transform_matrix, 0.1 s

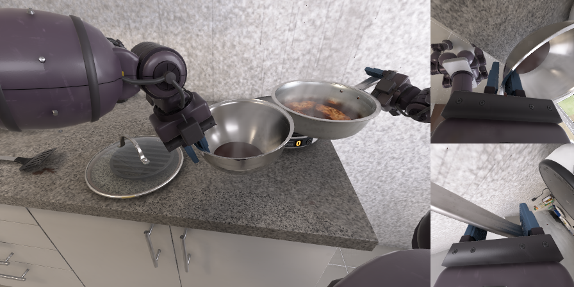R 458 -816 1093, 99 -12 2, 8 57 -82, 62. L 496 -238 1075, -5 -32 -95, -16 -93 32, 15. Camera 191 -54 1342, 65 -49 -58, -60 -80 0
right matrix: -0.085 0.082 0.993 0.458 -0.817 0.565 -0.117 -0.816 -0.571 -0.821 0.019 1.093; gripper: 0.062
left matrix: 0.986 -0.161 -0.052 0.496 -0.169 -0.933 -0.319 -0.238 0.003 0.323 -0.946 1.075; gripper: 0.015

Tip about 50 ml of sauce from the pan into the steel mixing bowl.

right matrix: -0.046 0.072 0.996 0.468 -0.766 0.638 -0.082 -0.787 -0.642 -0.767 0.026 1.094; gripper: 0.052
left matrix: 0.985 -0.164 -0.053 0.511 -0.172 -0.928 -0.330 -0.215 0.005 0.334 -0.943 1.104; gripper: 0.000
